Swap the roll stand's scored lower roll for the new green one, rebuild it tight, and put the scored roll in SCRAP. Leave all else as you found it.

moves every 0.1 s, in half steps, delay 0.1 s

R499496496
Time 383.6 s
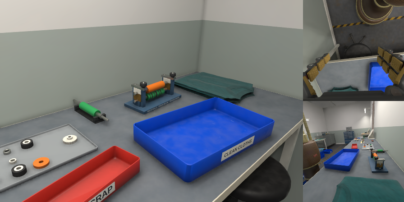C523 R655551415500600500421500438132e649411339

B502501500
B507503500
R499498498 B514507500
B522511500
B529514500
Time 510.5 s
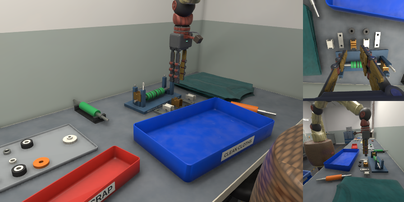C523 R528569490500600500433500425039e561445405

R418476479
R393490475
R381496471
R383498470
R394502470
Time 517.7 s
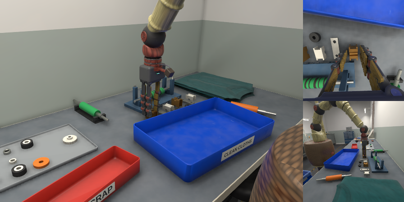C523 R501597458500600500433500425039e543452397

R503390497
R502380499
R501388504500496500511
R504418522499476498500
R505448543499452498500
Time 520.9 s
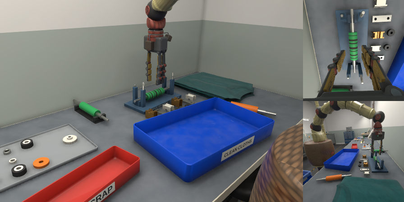C523 R504581498500600499575499434050e547467414

R503556497
R501548497503500501471
R501528497
R501510497
hold
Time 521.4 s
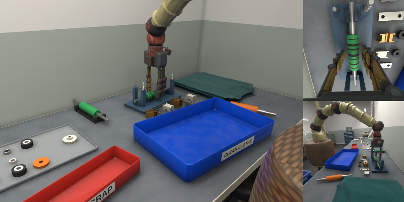C523 R504595498500600500575500434050e546475416

hold
hold
hold
hold
hold
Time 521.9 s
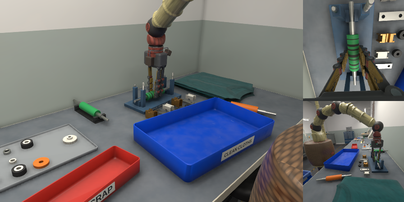C523 R504595498500600500575500434031e546475416

hold
R499474498
R499450498
R499424498
R502412495
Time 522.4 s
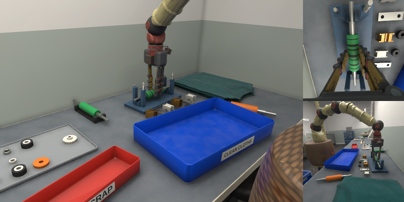C523 R504592499500600500575500434031e547472415

R501412497
R499414498
R496420495
R491426486500506500500
R473444467500534500500
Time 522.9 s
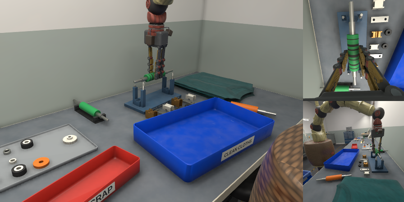C523 R504572498500600500575500434031e548461411

R456468448500566500500
R439484433499586498500
R433490426498590501500
R432494423498592501500
R434494424500592500500
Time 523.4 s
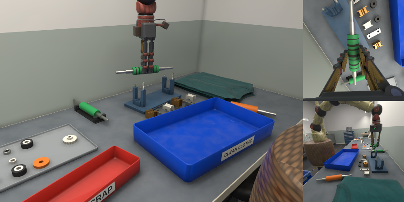C523 R492565486500600500529500404031e543453403

R434494424500594500500
R435494426499592503500
R442508434499588503500
R452522445498578501500
R469556462498550501500
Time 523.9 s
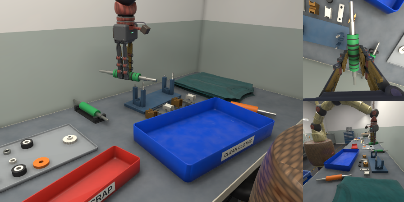C523 R475565467500600501451501413031e536449394

R484584480
R498604494
R504610499
R506598500
R504578501
